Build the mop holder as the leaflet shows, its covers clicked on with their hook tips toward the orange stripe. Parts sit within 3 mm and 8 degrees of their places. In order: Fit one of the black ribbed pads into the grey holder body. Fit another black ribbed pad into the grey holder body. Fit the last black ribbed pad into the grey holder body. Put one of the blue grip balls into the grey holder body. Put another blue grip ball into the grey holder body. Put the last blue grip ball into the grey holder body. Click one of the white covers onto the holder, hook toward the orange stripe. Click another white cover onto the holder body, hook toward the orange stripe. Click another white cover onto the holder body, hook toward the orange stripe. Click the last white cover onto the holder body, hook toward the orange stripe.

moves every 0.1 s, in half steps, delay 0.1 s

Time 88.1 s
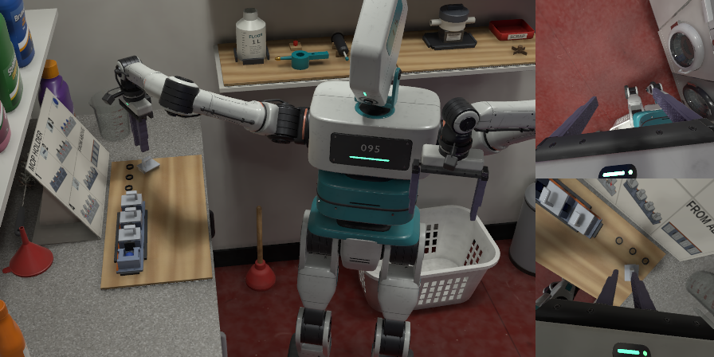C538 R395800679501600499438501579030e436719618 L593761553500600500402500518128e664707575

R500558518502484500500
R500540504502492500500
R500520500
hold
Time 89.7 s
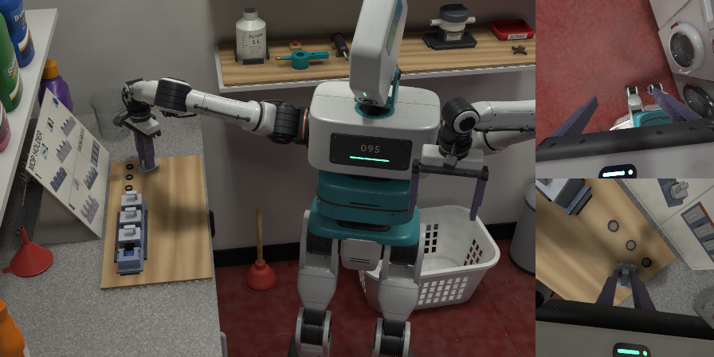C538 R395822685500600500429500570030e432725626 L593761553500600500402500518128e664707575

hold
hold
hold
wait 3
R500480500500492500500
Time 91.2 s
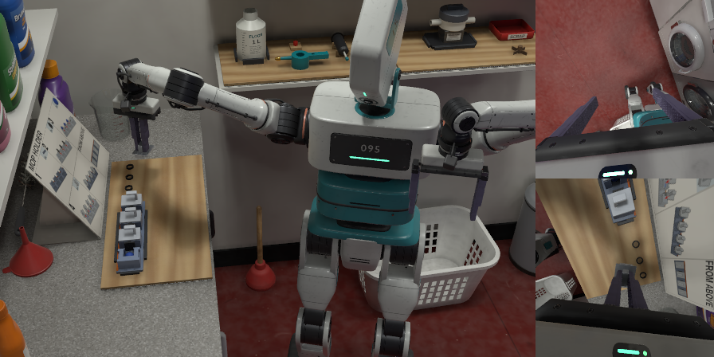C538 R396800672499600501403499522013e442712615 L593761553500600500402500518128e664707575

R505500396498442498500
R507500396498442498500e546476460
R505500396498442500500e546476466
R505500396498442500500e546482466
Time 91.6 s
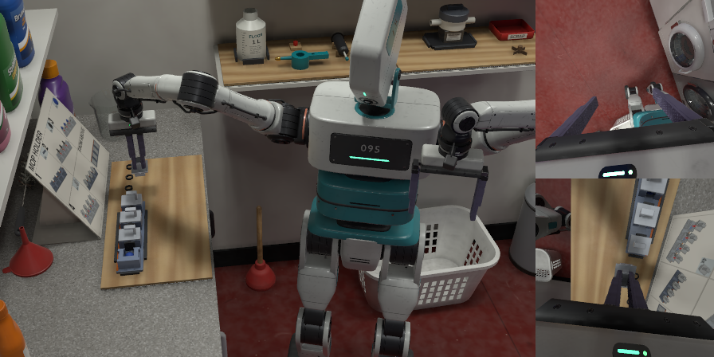C538 R397799649500600501403500478013e452707603 L593761553500600500402500518128e664707575

R505500398500442500500e542490468
R505500398500442500500e540492472
R505500396498444500500e536494476
R505500396498444500500e532496478
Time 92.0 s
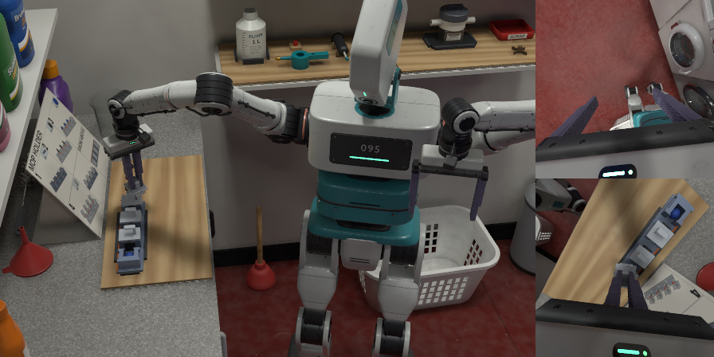C538 R398800629500600501419500442013e462705596 L593761553500600500402500518128e664707575

R503500398498442500500e528496482
R503500396498442500500e522500484
R505500396500442500500e520504484
R505502398500442500500
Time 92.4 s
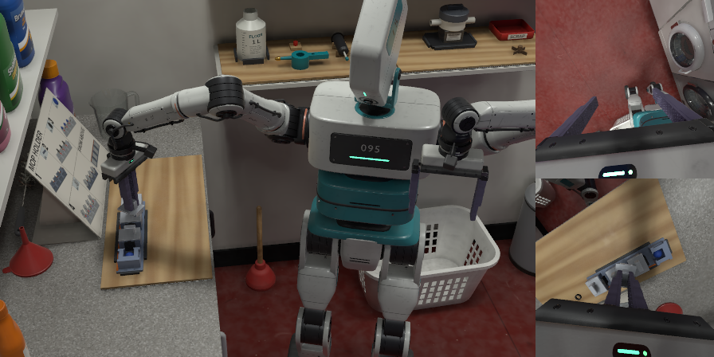C538 R399800603500600500456500410013e468704591 L593761553500600500402500518128e664707575

R505508402498444500500
R505530416498448498500
R503550438498452500500
R500550466498468500500
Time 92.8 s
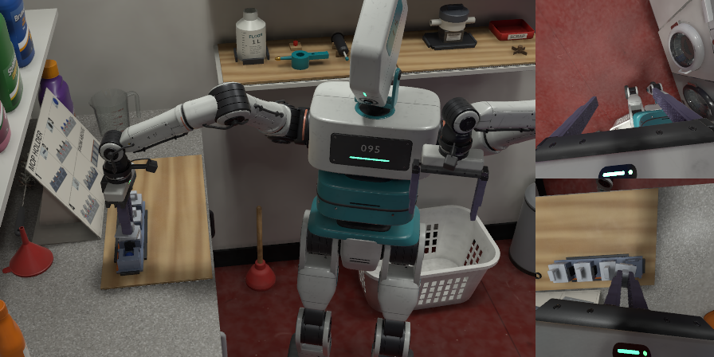C538 R400803582500600501498501400013e470708587 L593761553500600500402500518128e664707575

R500536488498484500500
R500518498
hold
hold
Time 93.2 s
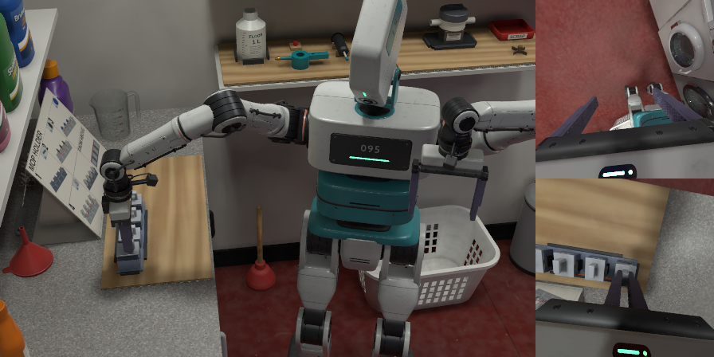C538 R400811578500600500515500401013e468711586 L593761553500600500402500518128e664707575

R500502500
R498506500
R498508502
R500508502
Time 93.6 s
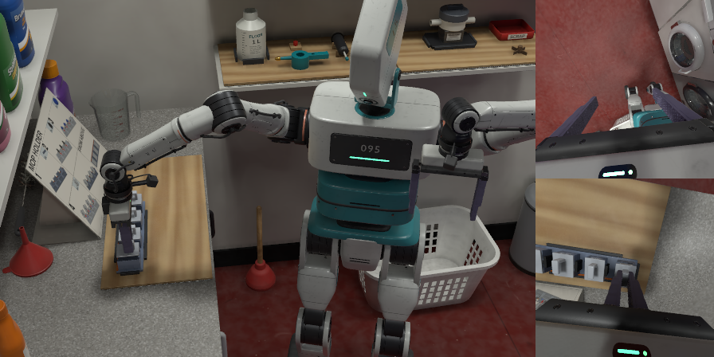C538 R400812578500600500514500401013e468711585 L593761553500600500402500518128e664707575

R500508500
R500508500
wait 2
R500504500
R500498500
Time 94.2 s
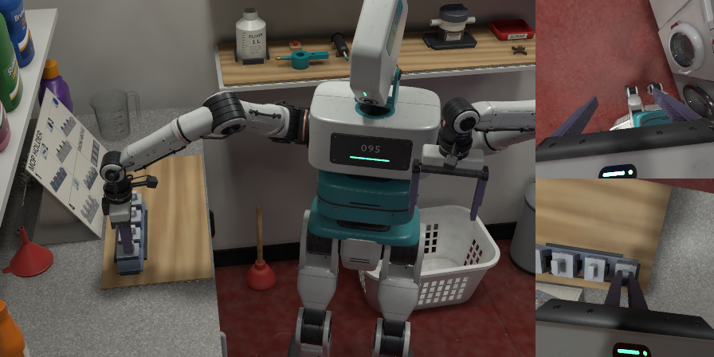C538 R400812578500600500514500401013e467712585 L593761553500600500402500518128e664707575

R500496500
R500496498
R502500498
R500504500
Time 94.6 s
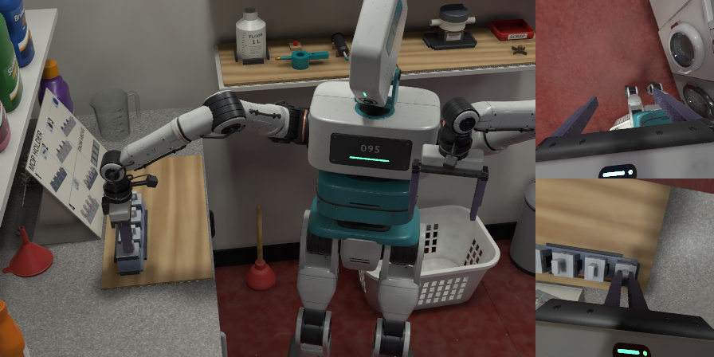C538 R400812578500600500514500401013e467711585 L593761553500600500402500518128e664707575

R500508500
R500508500
hold
R500502500
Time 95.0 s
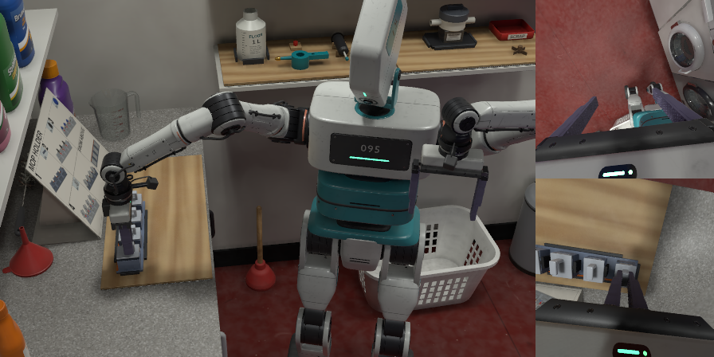C538 R400813578500600500514500401013e467712585 L593761553500600500402500518128e664707575

hold
hold
R500506500
R500512500
R500514500
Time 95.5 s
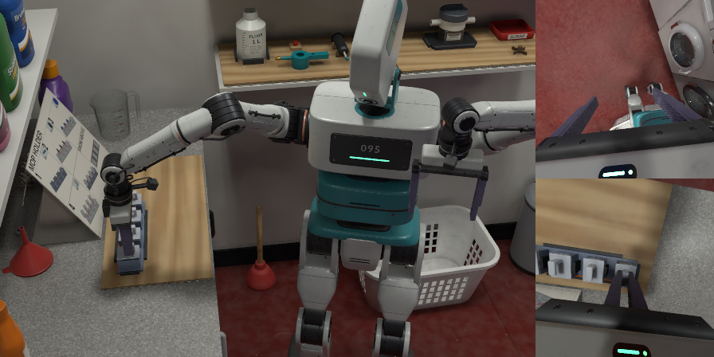C538 R400814578500600500514500401013e467712585 L593761553500600500402500518128e664707575

R500516500
R500522500
R500526500
hold
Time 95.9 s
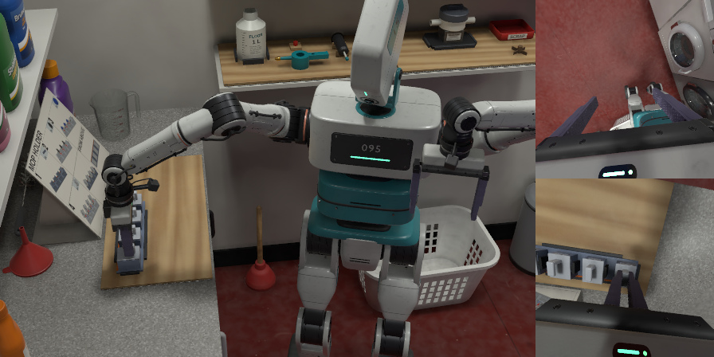C538 R400815578499600500514500401013e467713585 L594761554500600500402500518128e664707575

hold
R500516500
R500508500
R500500500
R500494500
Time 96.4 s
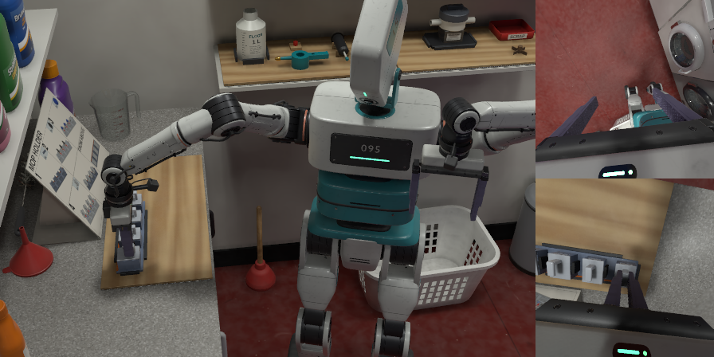C538 R400815578500600500514500401013e467713585 L593761553500600500402500518128e664707575

R500492500
hold
hold
hold
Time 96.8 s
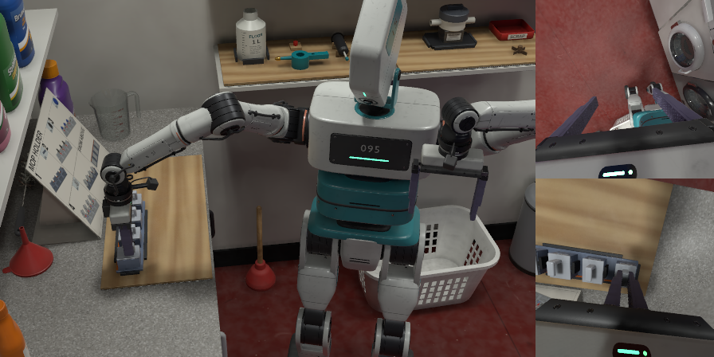C538 R400814578500600499514499401013e467712585 L593761553500600500402500518128e664707575

R500500500
R500504500502500500511
hold
hold
hold
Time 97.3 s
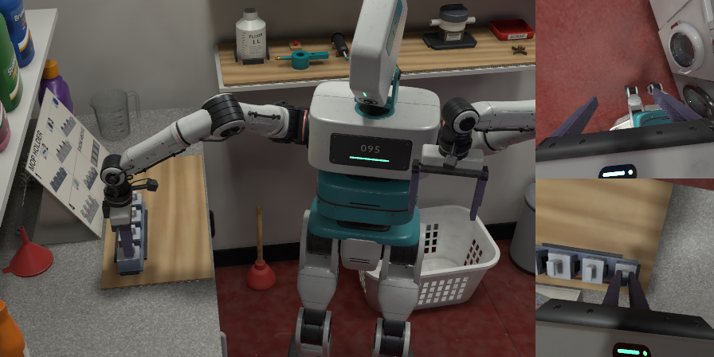C538 R400814577500600500514500401024e467713585 L593761553500600500402500518128e664707575

hold
hold
R500482500
R502458500
R506432500e520466514
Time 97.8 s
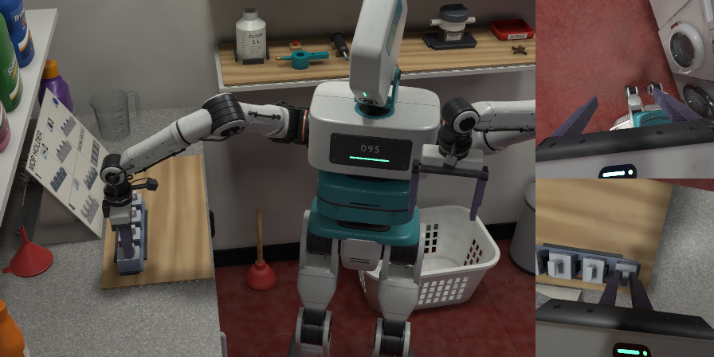C538 R400813578500600500514500401024e467712585 L593761553500600500402500518128e664707575

R512416502500500500540e528458518
R536416506500500500540
R562426509500500500540
R578446509500500500540
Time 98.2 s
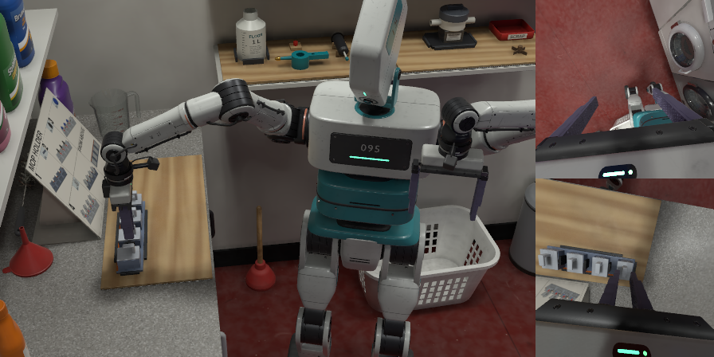C538 R404796578500600500514500401024e474703588 L593761553500600500402500518128e664707575

R580466511502500498540
R564482509502500498540
R542492506500500498540
R520496502500500498540
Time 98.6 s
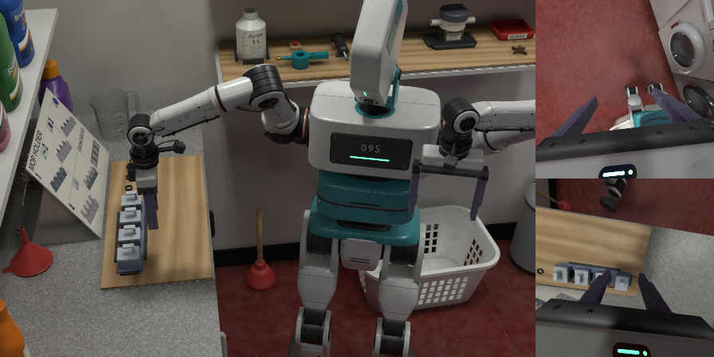C538 R420787580499600500514500401064e491696590 L593761553500600500402500518128e664707575

R506500502502500498540
R500502500502500500540
R500502500500500500524
R500500500
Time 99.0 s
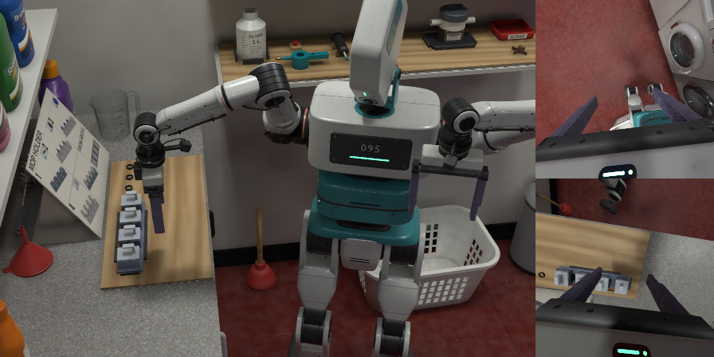C538 R423787581500600500514500401104e494696590 L593761553500600500402500518128e664707575

hold
hold
hold
hold
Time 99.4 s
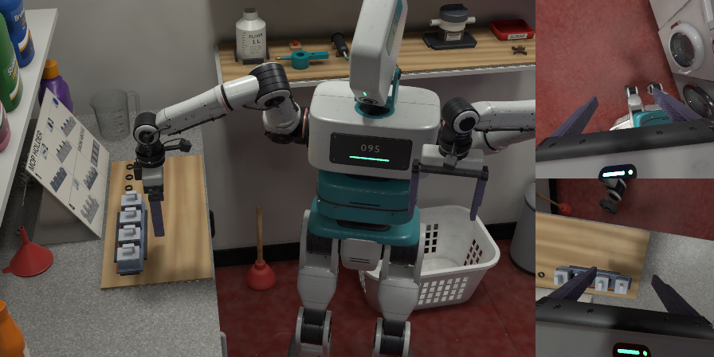C538 R423787581500600500514500401128e493696590 L593761553500600500402500518128e664707575

hold
hold
hold
hold
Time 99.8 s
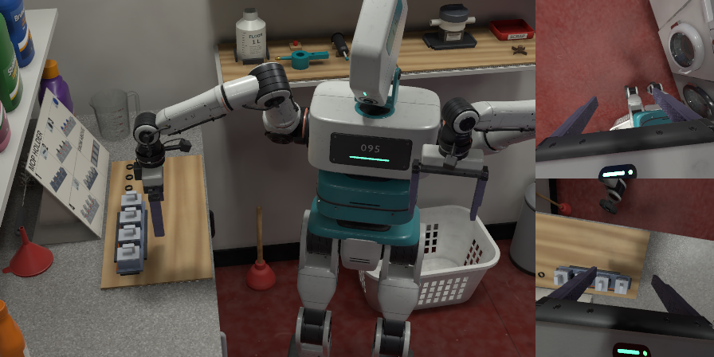C538 R423787581500600500514500401128e493696590 L593761553500600500402500518128e664707575

hold
hold
hold
hold
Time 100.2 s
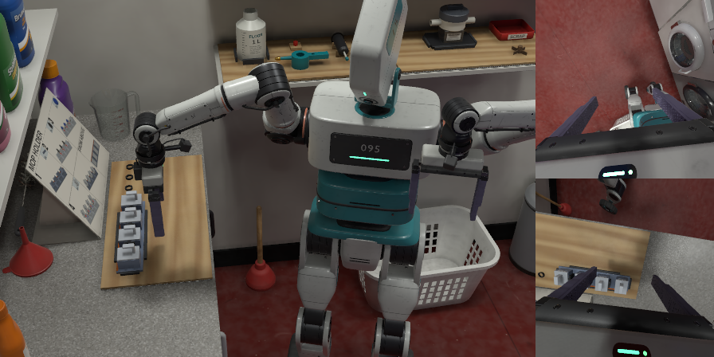C538 R423787581500600500514500401128e493696590 L593761553500600500402500518128e664707575

done
